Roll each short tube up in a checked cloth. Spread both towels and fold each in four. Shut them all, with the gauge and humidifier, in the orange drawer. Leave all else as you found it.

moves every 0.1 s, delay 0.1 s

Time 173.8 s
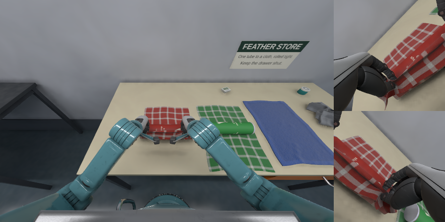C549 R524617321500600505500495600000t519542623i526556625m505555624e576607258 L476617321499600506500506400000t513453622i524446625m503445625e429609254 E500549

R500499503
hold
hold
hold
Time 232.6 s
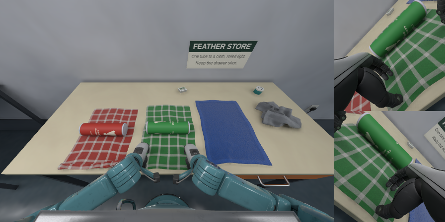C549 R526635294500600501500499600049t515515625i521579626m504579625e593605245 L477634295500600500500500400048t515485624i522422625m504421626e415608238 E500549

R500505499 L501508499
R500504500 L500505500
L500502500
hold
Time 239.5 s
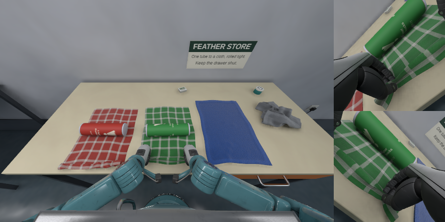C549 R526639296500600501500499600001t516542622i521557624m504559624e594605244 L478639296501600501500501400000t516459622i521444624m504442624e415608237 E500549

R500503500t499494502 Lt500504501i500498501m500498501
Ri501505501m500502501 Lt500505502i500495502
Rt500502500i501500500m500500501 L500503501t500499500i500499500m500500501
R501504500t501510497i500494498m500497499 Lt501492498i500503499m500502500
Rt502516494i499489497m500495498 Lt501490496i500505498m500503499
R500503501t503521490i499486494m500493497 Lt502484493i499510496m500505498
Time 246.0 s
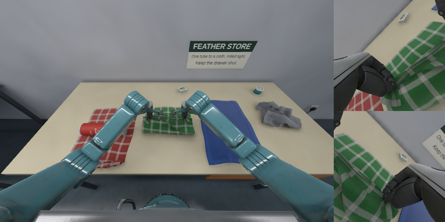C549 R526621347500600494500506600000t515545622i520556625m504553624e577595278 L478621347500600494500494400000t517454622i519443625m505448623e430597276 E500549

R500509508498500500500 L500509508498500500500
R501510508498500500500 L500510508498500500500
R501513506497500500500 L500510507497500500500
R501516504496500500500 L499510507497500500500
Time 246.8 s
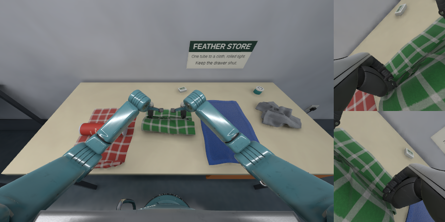C549 R526628352500599487500513599000t515545622i520556625m504553624e574593281 L478628352500599487500487401000t517454622i519443625m505448623e432594280 E500549

hold
hold
hold
R501501502t504524488i499481492 L500501501t502477488i500521491
R501502503t503516493i500487495m501496498 L500502502t501485493i501515494m500503499
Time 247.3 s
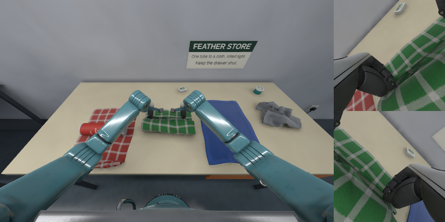C549 R526629352500599487500513599000t515545622i520556625m504553624e574593281 L478629352500599486500486401000t517454622i519443625m505448623e432594280 E500549

R500502503499500500500t501499499i500497498m500502500 L500502503t498501499i499504498m499496501
R500501503t500491502i499502500m500504501 L500501504t497510502i498499500m499494502
R500500504t500485502i499507500m500510501 L500500504t497516502i498494500m500488502
R500501504t500488502i499505501m500506501 L500500503t498513502i499497500m500493502
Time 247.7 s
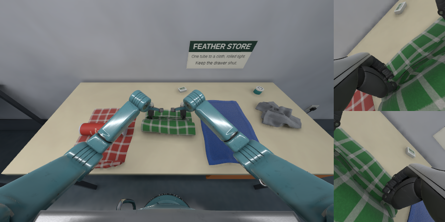C549 R526630353500599486500514599000t515542622i521557625m504556624e573593282 L478630353500599486500486401000t516457622i521443625m504445624e433594280 E500549

R500501504t500489501i500507501m500507501 L500501503t499510501i500493500m500492501
R500500504t500497500i500502500m500502500 L500500504t500503500i500498500m500498500
R500500503t500495500i500506500m500506500 L500500504t501505500i500494500m500495500
R500500503t500499500i500502500m500502500e502497504 L500500504t501501500i500498500m500499500
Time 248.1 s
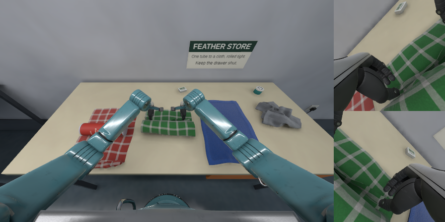C549 R526630355500599486500514599020t515529624i521564626m504564625e572592282 L478630355500599486500486401019t514471624i521436625m504436625e433594281 E500549

R500500503t500495500i500505500m500505500e502496504 L500500503t500505500i500494500m500495500
R500500503t500498500i500502500m500502500e500497502 L500500503t500502500i500498500m500498500
R500499502t500496500i500504500m500504500e499499501 L500499502t500504500i500496500m500496500
R500498502i500502500m500502500 L500498502i500498500
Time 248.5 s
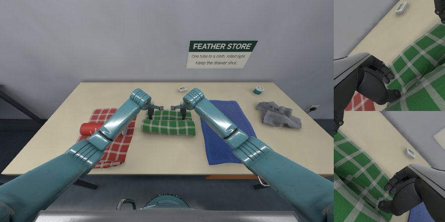C549 R526630356500599486500514599028t515525624i521568625m504569625e573591284 L478630356500599486500486401028t515474624i521431625m504432625e434593282 E500549

R500497502t500497500i500502500m500502500 L500497502t500503500i500497500m500497500
R500496502 L500496502
Rm500501500 Li500499500
hold
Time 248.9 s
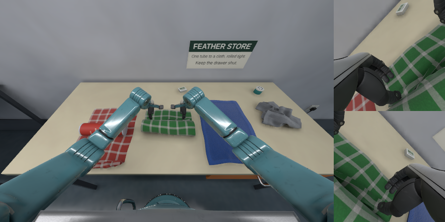C549 R526629357500599486500514599033t515523624i521571625m504571625e572590284 L478629357500599486500486401033t515477624i521429625m504429625e434592283 E500549

hold
R501492501502500500500 L500492501501500500500
R501483501504499500500 L500483501503500500500
R501477500506499500500 L498477501506501500500
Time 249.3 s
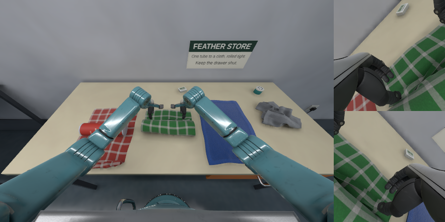C549 R526627357500599487500513599034t515522624i521571626m504572625e573590284 L478627357500599487500487401034t515478624i521428625m504428626e434592283 E500549

R500477499509500500500 L495476499507502500500
R498480495511500500500 L488478496507504500500
R497484492512500499500 L480481493507507499500
R495487489513500500500 L472484491507508499500
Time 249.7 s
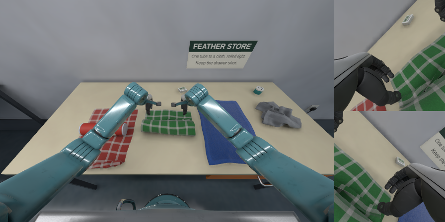C549 R526618357500600499499501600034t515522624i521571626m504572625e576591283 L476617357500600496497496400034t515478624i521428625m504428626e430592282 E500549

R492489486513500500500 L468487489507507499500
R491493485513500500500 L467490489507507499500e461500480
R489497485514500501500 L469493489507508499500
R486499484514501503500 L471497490507509499500
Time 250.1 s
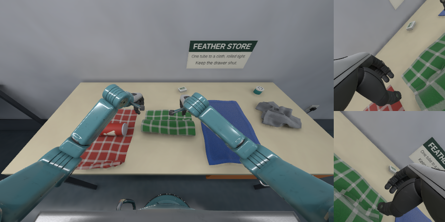C549 R523613353500598519500481598034t515522624i521571626m504572625e578595277 L463612353502600507486507401034t515478624i521428625m504428626e415593275 E500549

R483500482513501504500 L474498491506510498500
R478501481513501505500 L475499491506511498500
R475502481513501505500e492512482 L476499490506511498500
R474503482512501504500 L479500491505510498500
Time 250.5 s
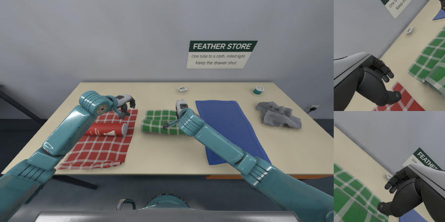C549 R516613346495592538502462592034t515522624i521571626m504572625e578601269 L452610350505598517472518406034t515478624i521428625m504428626e400591264 E500549

R476503483511500504500 L483500492504508499500
R481503487508500503500 L487500494503506499500
R486502491506500502500 L491500496503504499500
R493501495 L495500499
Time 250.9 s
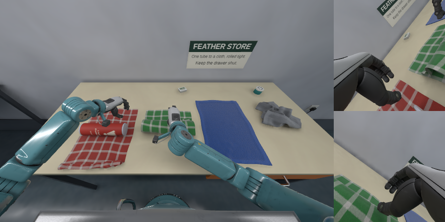C549 R506613339491585552506448585034t515522624i521571626m504572625e573605263 L444610346510597522461524411034t515478624i521428625m504428626e391588256 E500549

hold
hold
hold
Rt501500500i500501500
Rt515505500i501510501m500505501
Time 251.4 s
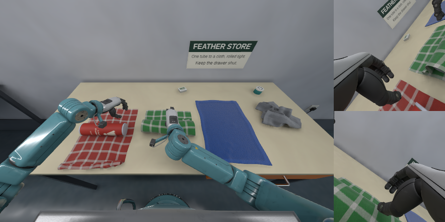C549 R504614338490583554506446584034t515522624i521571626m504572625e572606261 L443610346511597524460526412034t515478624i521428625m504428626e390587255 E500549

Rt540526492i502535496m500523503
Rt550546477i504559482m500556495
Rt535560461i505555474m500569479
Rt500560455i503534477m500552475
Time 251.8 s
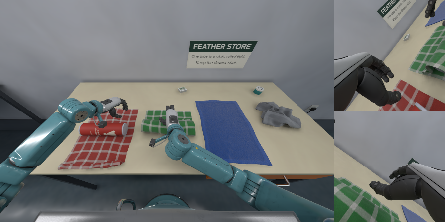C549 R504614338490583554506446584047t563554611i524619617m504613627e572606261 L443610346511597524460526412034t515478624i521428625m504428626e390587255 E500549

Rt488539470i502514487
Rt486518487i501506493m500510491
Rm501504496
R501501500t496501501
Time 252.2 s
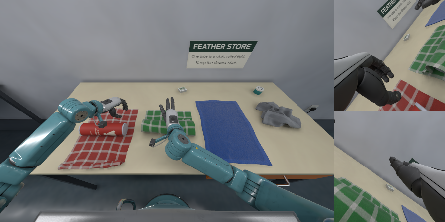C549 R504614338490583554506446584030t558603574i527642598m504653603e572606261 L443610346511597524460526412034t515478624i521428625m504428626e390587255 E500549

R509507500
R519514499t499500500
R528521498e528499489
R532525498e531497487
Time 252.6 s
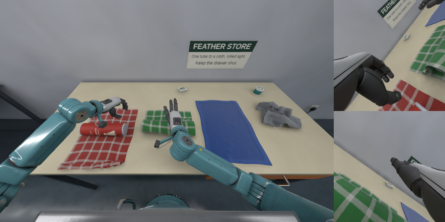C549 R509618338490583554506446584030t555603575i527643596m505653602e576606259 L443610346511597524460526412034t515478624i521428625m504428626e390587255 E500549

R528526498e526497486
R522525498500501501500e518498488
R514524499
R508522500
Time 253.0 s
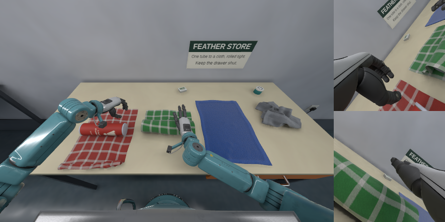C549 R520628337490583555507446584030t555603575i527643596m505653602e587605254 L443610346511597524460526412034t515478624i521428625m504428626e390587255 E500549

R504519500
R502516500
R501511500
R500507500
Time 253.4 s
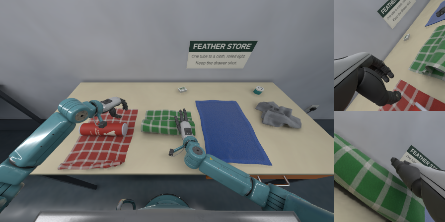C549 R522636337490583555507446584030t555603575i527643596m505653602e588606251 L443610346511597524460526412034t515478624i521428625m504428626e390587255 E500549

R500504500
hold
hold
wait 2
R500502500
